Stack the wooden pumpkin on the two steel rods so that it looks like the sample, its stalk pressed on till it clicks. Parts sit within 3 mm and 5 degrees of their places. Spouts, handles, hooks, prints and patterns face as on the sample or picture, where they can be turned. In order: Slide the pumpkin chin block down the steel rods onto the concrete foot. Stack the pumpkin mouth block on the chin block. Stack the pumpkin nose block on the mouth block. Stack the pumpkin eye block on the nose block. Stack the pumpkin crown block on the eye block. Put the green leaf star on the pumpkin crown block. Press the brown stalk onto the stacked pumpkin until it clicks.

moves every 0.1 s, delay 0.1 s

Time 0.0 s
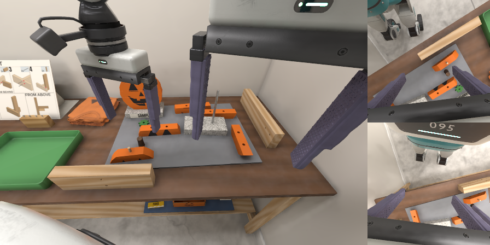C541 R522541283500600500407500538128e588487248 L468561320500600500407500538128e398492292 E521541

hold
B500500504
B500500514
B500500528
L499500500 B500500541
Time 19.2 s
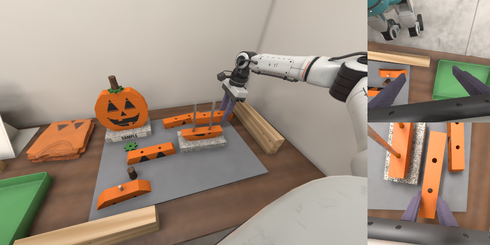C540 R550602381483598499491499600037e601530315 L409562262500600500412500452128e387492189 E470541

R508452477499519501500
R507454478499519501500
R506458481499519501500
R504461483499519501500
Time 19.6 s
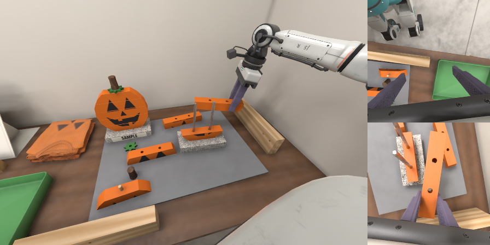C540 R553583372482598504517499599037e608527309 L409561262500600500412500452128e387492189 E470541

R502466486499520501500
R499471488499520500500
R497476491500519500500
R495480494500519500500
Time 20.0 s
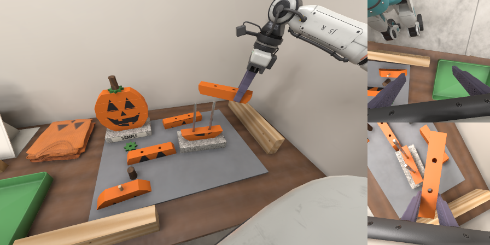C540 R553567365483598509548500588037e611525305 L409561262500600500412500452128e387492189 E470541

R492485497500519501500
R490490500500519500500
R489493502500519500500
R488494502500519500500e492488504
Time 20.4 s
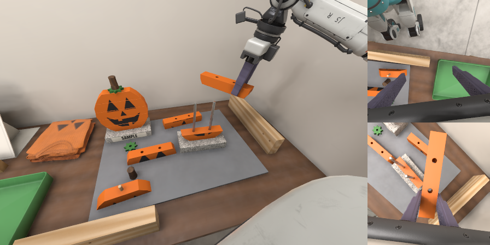C540 R550561364487598514571500570037e609523307 L409561262500600500412500452128e387492189 E470541

R488495502500519501500
R488495502500519501500
R489495502500519500500
R489495502500519500500
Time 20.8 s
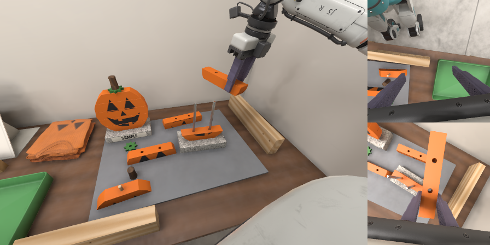C540 R545559365491598517589500547037e604518309 L409561262500600500412500452128e387492189 E470541

R488495502500519500500
R488495502500519500500
R488495502500519500500
R488495501500519500500
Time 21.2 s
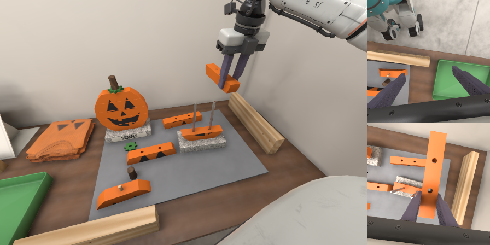C540 R540557366497598518598500519037e599514312 L409561262500600500412500452128e387492189 E470541

R488496500500519500500
R489496499501519500500
R489497499501519500500e487489503
R488497498500519501500e485488503
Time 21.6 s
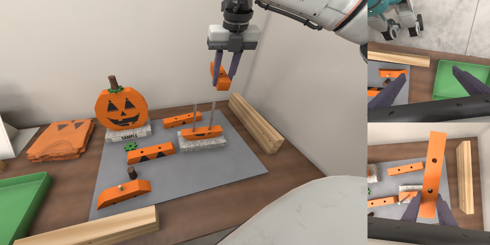C540 R535556366502598519599500490037e593510314 L409561262500600500412500452128e387492189 E470541

R487497497500519501500
R487498497500519500500
R488500496500519500500
R488500496500519500500
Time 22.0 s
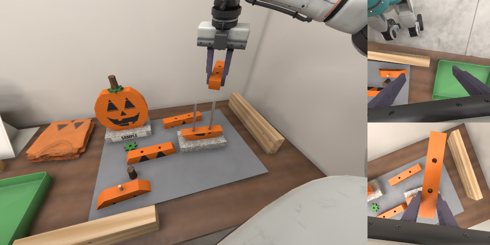C540 R529555365507598517592500462037e586506316 L409561262500600500412500452128e387492189 E470541

R487499495500519500500
R486500494500519500500
R487501493500519500500
R487501493500519500500
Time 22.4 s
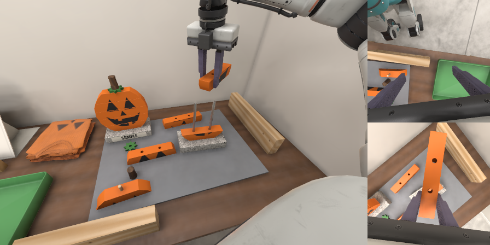C540 R523555363511598514577500437037e579503318 L409561262500600500412500452128e387492189 E470541

R486501493500519500500
R486502492501519500500
R486502492501519500500
R486502492500519500500e483493501
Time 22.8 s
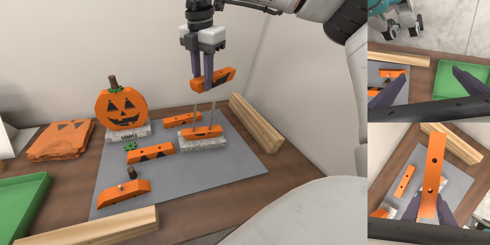C540 R517556360515598510556500417037e573502319 L409561262500600500412500452128e387492189 E470541

R486501492500519500500e483493500
R486501492500519500500e484495500
R487502492500518500500
R488504493500517500500
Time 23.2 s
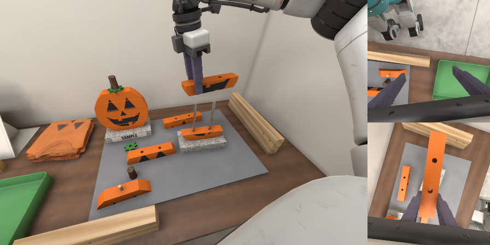C540 R511556356517598505529500404037e566499319 L409561261500600500412500452128e387492189 E470541

R492510495500512500500
R496515497500506500500
R499511499
hold
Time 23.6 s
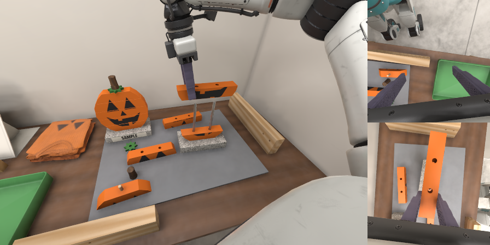C540 R508561354517598503515500401037e564501320 L409561261500600500412500452128e387492189 E470541

hold
hold
R500506500500501499500
R500511499
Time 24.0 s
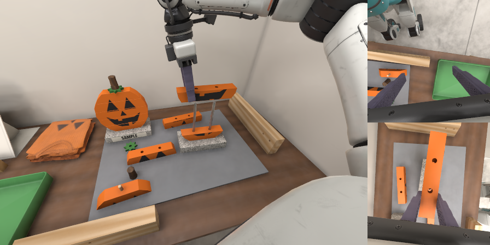C540 R508562355517598503514500401037e564501321 L409561262500600500412500452128e387492189 E470541

R500511499
R500508500
R500507500
R500506500
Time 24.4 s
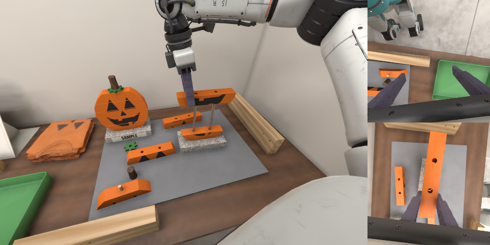C540 R508567354518598502514500401037e564503321 L409561262500600500412500452128e387492189 E470541

R500504500
R500501500
hold
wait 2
R500508500
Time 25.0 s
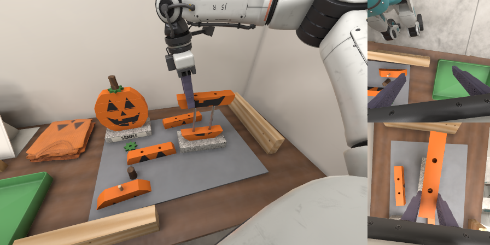C540 R508568354518598502514500401037e564503322 L409561262500600500412500452128e387492189 E470541

R500517500
R500527500
R500534500
R500538500
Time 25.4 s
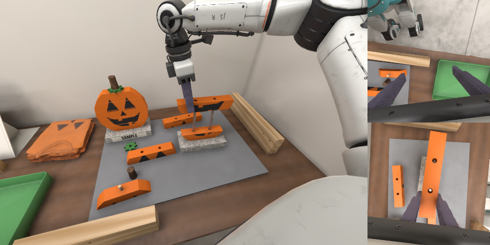C540 R508575355518598502514500401037e565506323 L409561262500600500412500452128e387492189 E470541

R500538500
R500536500e499510504
R500533499
R500527500
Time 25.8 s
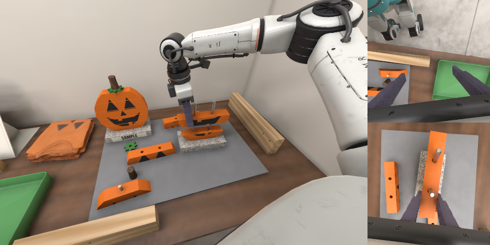C540 R508593354518598502514500401037e564513326 L409561262500600500412500452128e387492189 E470541

R500520500500500500520
R500511500
R500505500
hold
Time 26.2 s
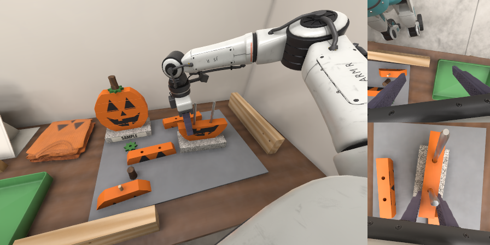C540 R508601355518598502514500401052e564515327 L409561262500600500412500452128e387492189 E470541

hold
hold
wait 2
R499490499
R496479501500500501500
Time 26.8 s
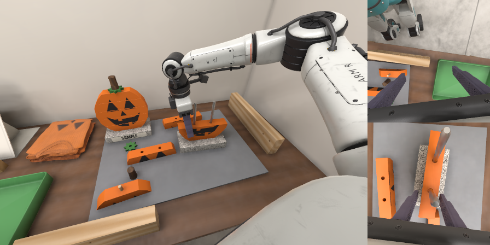C540 R508601354518598502514500401057e564515326 L409561262500600500412500452128e387492189 E470541

R487472508499499504500
R479471517498498507503
R481479532499495507500
R487491545499492505500
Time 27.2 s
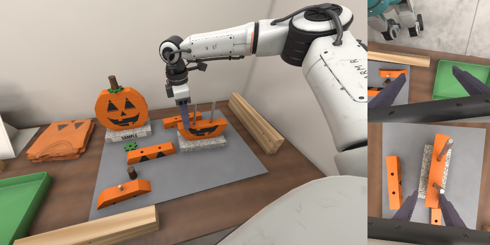C540 R501589360510599501516499401060e560513326 L409561262500600500412500452128e387492189 E470541

R494507549499491504500
R500521546500492504500
R503531541500494504500
R503534536500496504500
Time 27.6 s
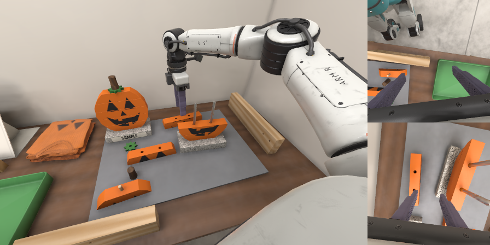C540 R500592378505600500527499404060e553519328 L409561262500600500412500452128e387492189 E470541

R503528527500497503500
R502519518501498502500
R501510509501499501500
hold
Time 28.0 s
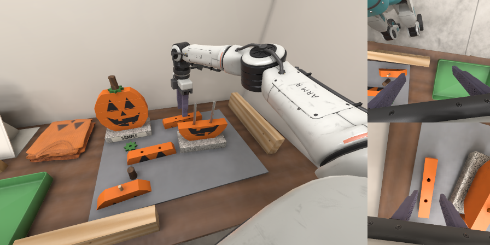C540 R501603389500600499532499405060e545529329 L409561261500600500412500452128e387492189 E470541

R500501501
hold
R501501500
R500507500
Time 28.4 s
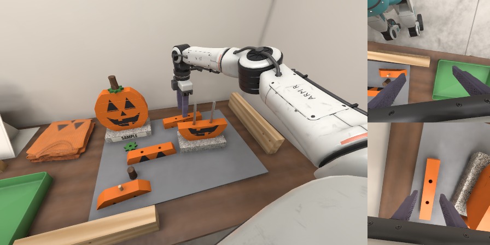C540 R501604390500600500532500405060e545530330 L409561262500600500412500452128e387492189 E470541

R500514501
R500523500
R500528500
R500526500
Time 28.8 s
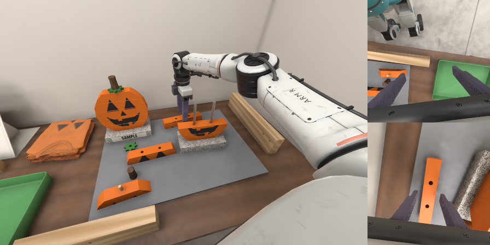C540 R501612390500600500532500405060e545533330 L409561262500600500412500452128e387492189 E470541

R500521500500500500460
R500513500500499500460
R500506500500500500460
R499502500500500500460
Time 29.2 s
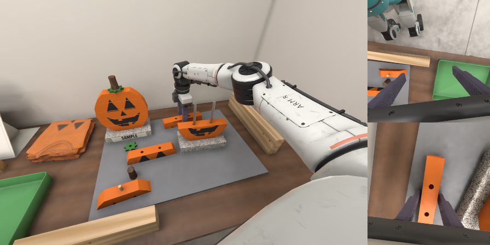C540 R501619390500600500533499405040e543538330 L409561262500600500412500452128e387492189 E470541

R499501500500500500490
R500501500500500500490
R500501500500500500490
hold
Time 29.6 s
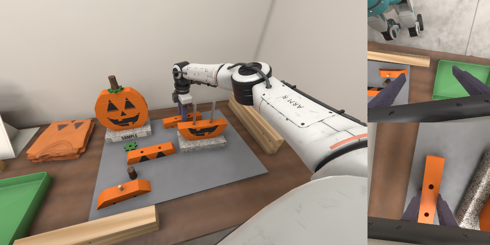C540 R501619391500600500532500405038e543538330 L409561262500600500412500452128e387492190 E470541

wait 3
R500490499
R502478497
R507464493500501500500
R512455488500502500500
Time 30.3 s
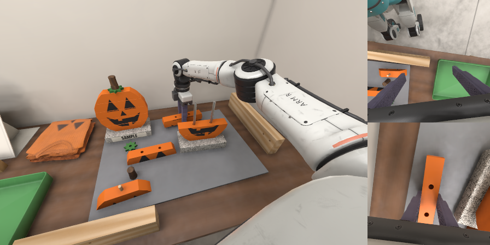C541 R502613389500600500532500405038e548533330 L409561261500600500412500452128e387492189 E470541

R517451484500502500500
R519452481499503500500e534467494
R518451480499504500500
R516450481499504500500
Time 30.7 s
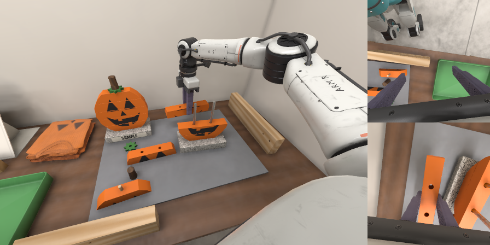C540 R509593382500600501528501404038e563519328 L409561262500600500412500452128e387492189 E470541

R513449483499504500500
R512449483499505501500
R512452477499505500500
R514457471499505500500
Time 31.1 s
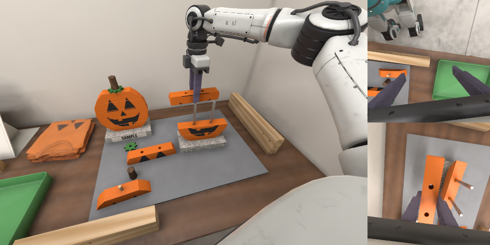C540 R515571374499600500521500402038e572510323 L409561261500600500412500452128e387492189 E470541

R514468464500504499500
R514480461500504499500
R510496471499503499500
R506508484
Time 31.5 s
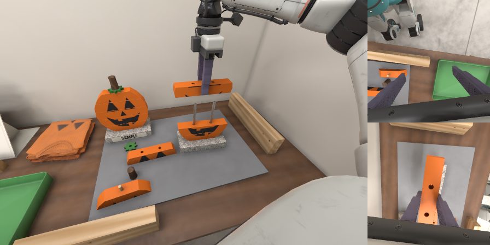C540 R520560361500600501516501401038e581506319 L409561262500600500412500452128e387492190 E470541

R502509494
hold
hold
hold
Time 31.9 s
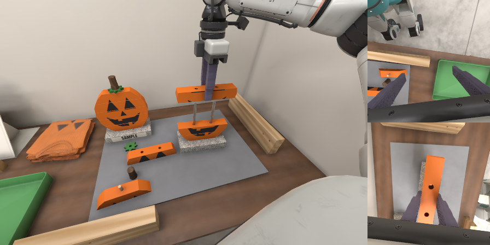C540 R521562356500600500515500401038e584507318 L409561262500600500412500452128e387492189 E470541

R500506500
R500512499
R500512499500501501500
R500508500e502500499
